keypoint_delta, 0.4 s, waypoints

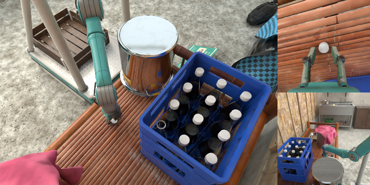R -136 838 369, 0 100 0, 75 0 66, 45. Camera 867, -2 85 53, 100 2 0

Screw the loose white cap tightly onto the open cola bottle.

R500511501503500501497501495
